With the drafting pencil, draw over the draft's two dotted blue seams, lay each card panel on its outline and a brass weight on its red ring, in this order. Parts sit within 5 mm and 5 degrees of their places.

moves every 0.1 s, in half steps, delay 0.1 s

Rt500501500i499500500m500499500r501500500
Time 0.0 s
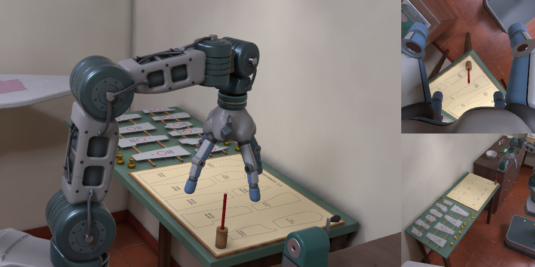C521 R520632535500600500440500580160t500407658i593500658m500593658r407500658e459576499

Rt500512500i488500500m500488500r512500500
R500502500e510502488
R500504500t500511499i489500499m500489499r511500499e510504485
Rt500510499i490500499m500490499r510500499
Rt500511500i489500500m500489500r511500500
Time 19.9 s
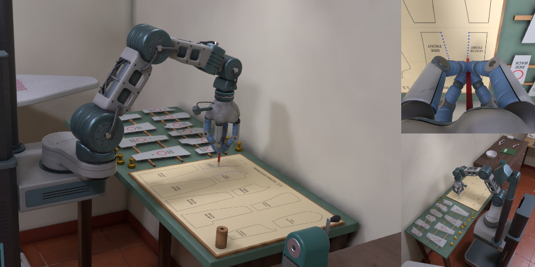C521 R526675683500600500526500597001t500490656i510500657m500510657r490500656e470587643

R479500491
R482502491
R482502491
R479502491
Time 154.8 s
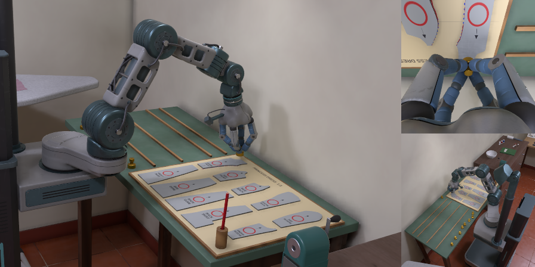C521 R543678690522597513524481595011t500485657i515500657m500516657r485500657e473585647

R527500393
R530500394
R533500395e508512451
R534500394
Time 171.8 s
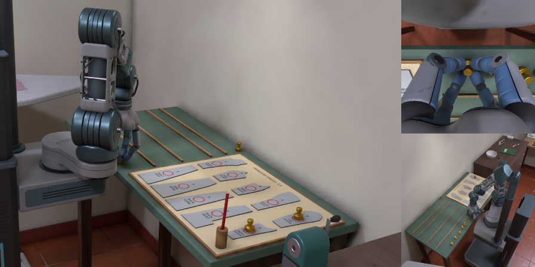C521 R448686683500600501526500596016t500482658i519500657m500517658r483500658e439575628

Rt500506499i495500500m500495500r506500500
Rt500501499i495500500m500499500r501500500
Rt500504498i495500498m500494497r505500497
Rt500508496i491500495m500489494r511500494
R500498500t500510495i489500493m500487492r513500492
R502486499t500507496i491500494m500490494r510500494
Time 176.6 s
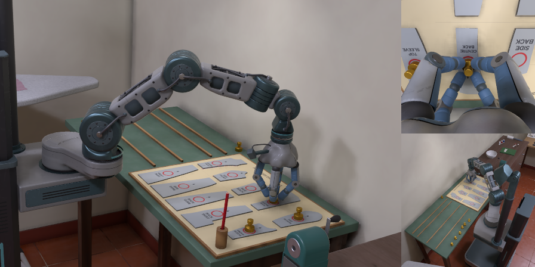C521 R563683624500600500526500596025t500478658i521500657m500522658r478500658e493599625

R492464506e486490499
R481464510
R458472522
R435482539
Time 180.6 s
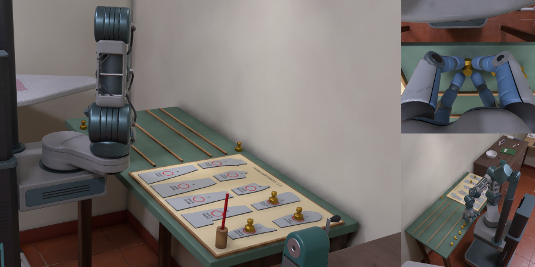C521 R443687695500600500527500596022t500479657i521500657m500520657r480500657e446575639

Rt500503501i498500501m500497501r502500501
Ri497500501m500497501
Rt500506500i496500500m500495500r505500500
Rt500505500i496500500m500495500r505500500
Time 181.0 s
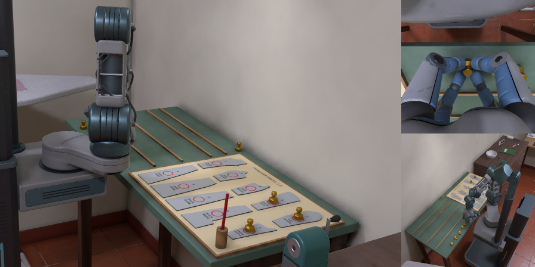C521 R443686695500600500526500596017t500482658i519500657m500518658r482500657e446575639

Rt500505500i495500500m500495500r505500500
Rt500500499m500499500r502500500
Rt500502499i499500500m500497499r502500499
Rt500506497i494500497m500492496r507500496
Rt500510496i489500494m500487493r512500494
Rt500511495i487500493m500484492r514500493
R500498500t500510495r514500493
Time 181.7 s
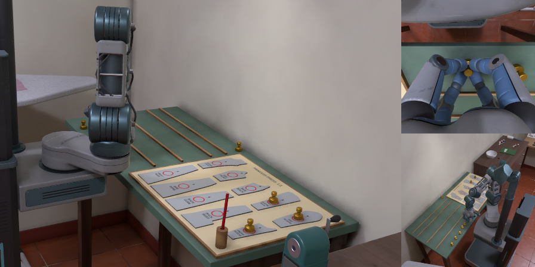C521 R443686695500600500526500596011t500485658i516500657m500516658r485500657e446575639

R500486500m500485492
R504472498i488500493
R518464486
R535464472
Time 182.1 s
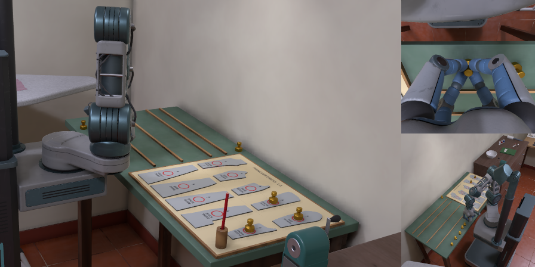C521 R443684695500600500526500596011t500486657i515500657m500515658r485500657e446575637

R556474452
R572484439
R579492431
R579498431e464500470
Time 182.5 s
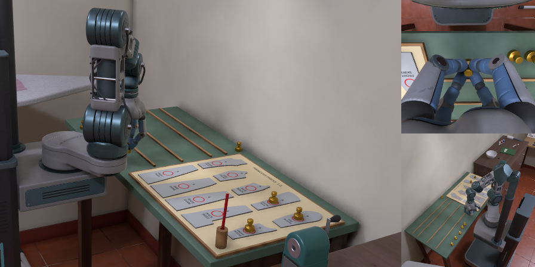C521 R455678686499600501526500596010t500486657i515500657m500515658r485500657e444575625

R579500431e463500486
R581500430e472500494
R580500428
R578500425
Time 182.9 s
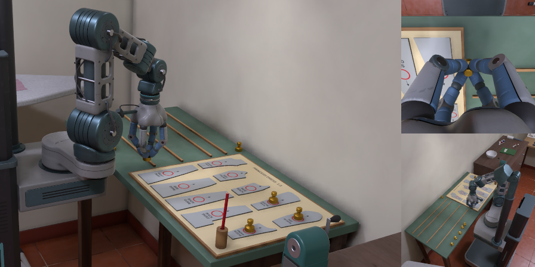C521 R472677671499600501526500596010t500486657i515500657m500515658r485500657e437575620

R575500424
R573500423
R571498420
R568498419
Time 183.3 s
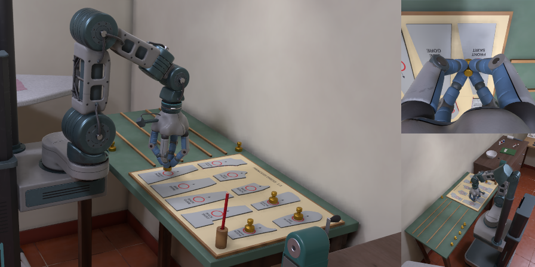C521 R488678654499600501526500596010t500486657i515500657m500515658r485500657e437575620

R565500418
R563500414
R562500411
R559500410
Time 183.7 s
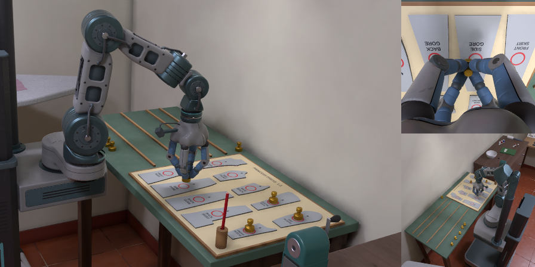C521 R502677636499600501526500596010t500486657i515500657m500515658r485500657e442576619

R557500411
R556502414
R551504421e539520475
R543508432
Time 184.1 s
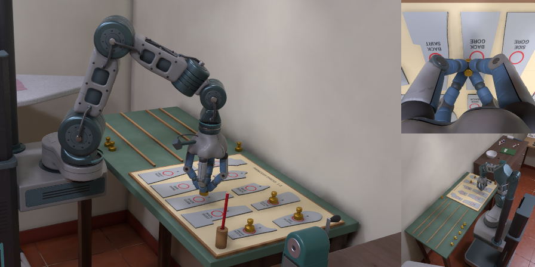C521 R515678616499600501526500596010t500486657i515500657m500515658r485500657e451579616

R533514446
R524520465
R513522482
R504522495
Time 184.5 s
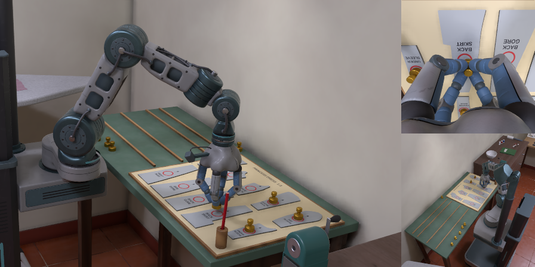C521 R522681604499600501526500596010t500486657i515500657m500515658r485500657e459583611

hold
R499504503
R498500501
hold
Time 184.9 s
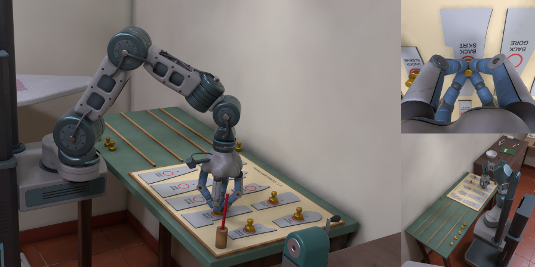C521 R523684603500600500526500596010t500486657i515500657m500515658r485500657e460583611

Rt500507497i491500496m500488494r510500495
R500500500t500502499i497500498m500496498r503500498
Rt500499500i501500500m500501500r499500500
Rt500497500i503500500m500503500r497500500
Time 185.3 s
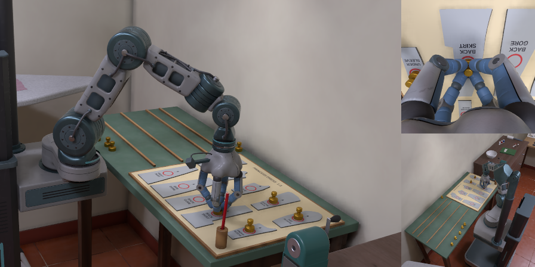C521 R523684603500600500526500596012t500485658i516500657m500516658r484500657e460583611

Rt500496500i504500500m500504500r496500500
hold
Rt500497500i501500500m500503500
hold
R500498500t500495499i505500500m500505499r495500500
R500486500t500495500r495500500
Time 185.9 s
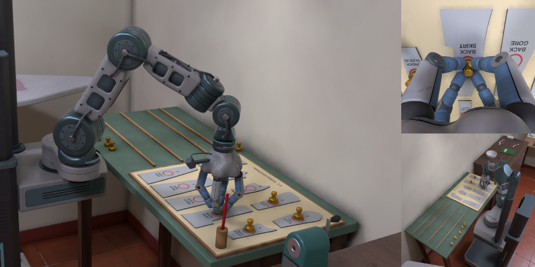C521 R523684603500600500526500596021t500480658i519500657m500520658r481500657e460583611

R501472502
R501466506
R502468517
R509480543
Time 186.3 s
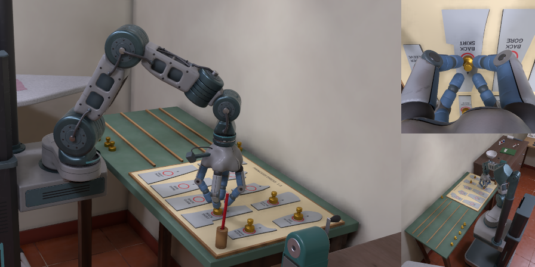C521 R523679604500600500527500596030t500476658i524500657m500524657r476500657e458582612

R514494569501500497500
R516500591503500494500
R517500600504500491500
R518500603506500490500
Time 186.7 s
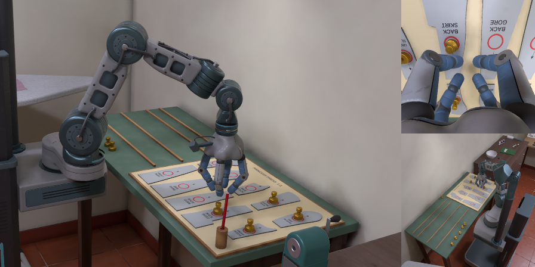C521 R525676617502600501527498596030t500475658i524500657m500525657r476500657e458581616

R518500603506500490500
R518500603506498490500
R518500603508498489500
R518500603508500489500e510506528
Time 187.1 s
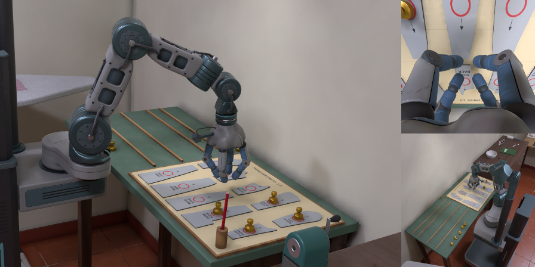C521 R529676640509599505526493596030t500475658i525500657m500525657r476500657e460580624

R517500602508500489500
R517500602506500490500
R519500605506500490500
R518500603508500489500
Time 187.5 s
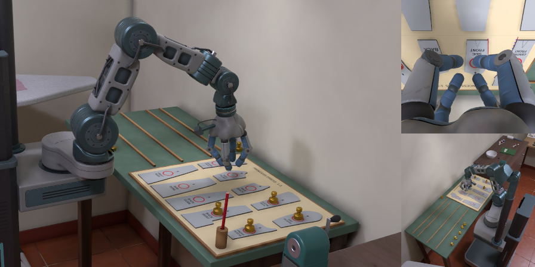C521 R534676662517598510525486596030t500475658i525500657m500525657r476500657e463581631

R517500602507500487500
R518500603507500487500
R518500603506500490500
R517500602506500490500
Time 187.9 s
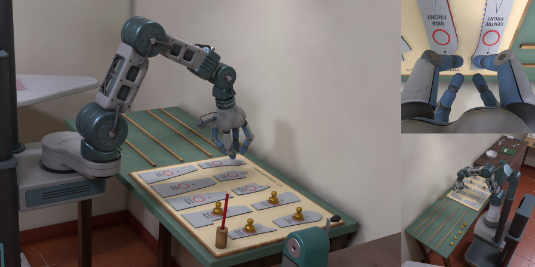C521 R538676685525596514524480595030t500475658i525500657m500525657r476500657e467582641

R519498601507500487500
R517500602506500490500
R516500595504500491500
R516500582503500494500
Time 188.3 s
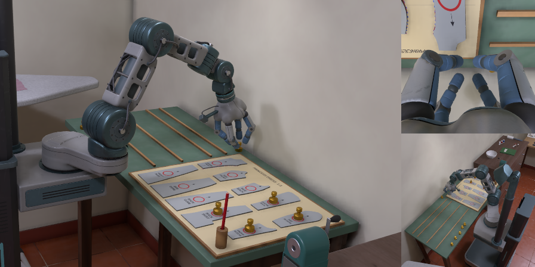C521 R542676707532593518522474594030t500475658i525500657m500525657r476500657e471585653

R511500564503500496500e513518538
R508500545e510518527
R504500529
R503500514
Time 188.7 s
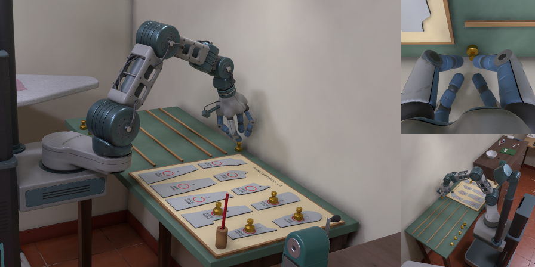C521 R545676722535592519522472593030t500475658i525500657m500525657r476500657e475589663

R502500504
hold
hold
R500512500
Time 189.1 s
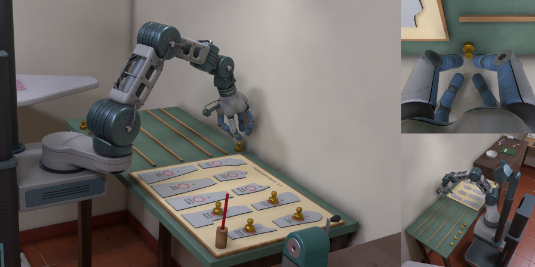C521 R545676724535592520522472593030t500475658i525500657m500525657r476500657e475589664

R500526500502498499500
R500536500
R500538500t500503500i497500500m500497500r503500500
R500530500t500503499i496500499m500496499r505500499
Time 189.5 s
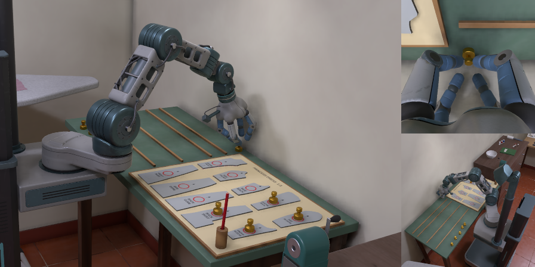C521 R545683724535591521521471593030t500476658i524500657m500524657r476500657e477591665

R500520500t500503500i497500500m500497500r503500500
Rt500503499i497500499m500497499r504500499
Rt500499500i501500500m500501500r499500500
R500500500t500500501i500500501m500500501
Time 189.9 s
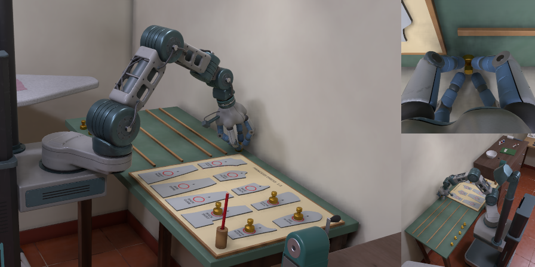C521 R545686724535591521521471593024t500479657i521500656m500521656r480500657e478592666

R500500500t500504501i497500501m500497501r504500501
Ri497500501m500497501r504500501
Rt500506499i495500500m500495500
Rt500506500i495500500m500495500r505500500
Rt500506500i495500500m500495500r506500500
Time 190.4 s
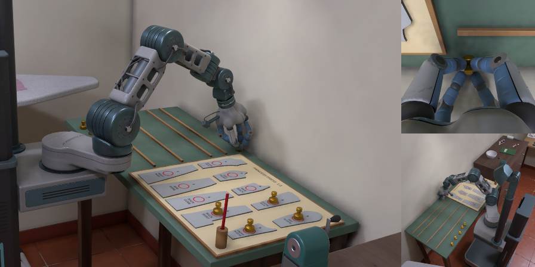C521 R545686724535591521521471593016t500483658i518500658m500518658r483500658e478592666

Rt500500499i500500499m500500499
Rt500504497i494500497m500494497r505500497
Rt500507496i489500494m500489494r510500494
hold
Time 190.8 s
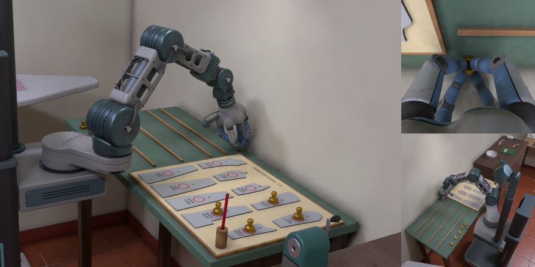C521 R545686724535591521521471593014t500485657i517500658m500517658r485500658e478592666

Rt500507497
R500492500
R500478500
R501468486
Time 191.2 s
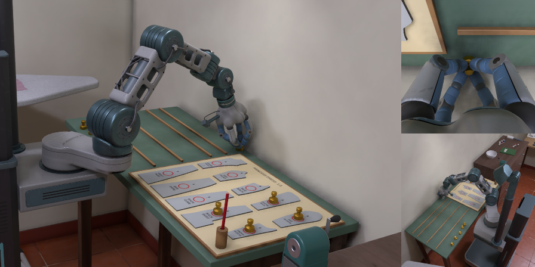C521 R545685724535591521521471593012t500486657i517500657m500517657r486500658e477592666

R501466463
R502472436t500507496i488500494m501489494r510500494
R503480412t500508496i487500494m501487494r512500494
R504490396t500509496i485500493m501486494r513500493
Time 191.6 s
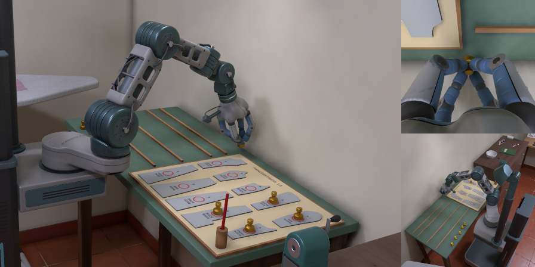C521 R546678714535591521521471593012t500486657i517500657m500516657r486500657e475588659

R504496392
R504498392m501487493
R504500392t500509495m501487493
R505500389
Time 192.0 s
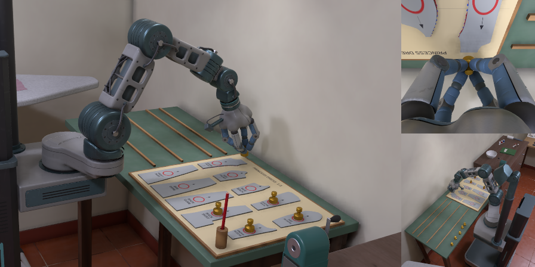C521 R547677691535591521521471593011t500486658i516500658m500516657r486500657e470584645

R503500390
R504500392
R504500392e482502444
R504500396
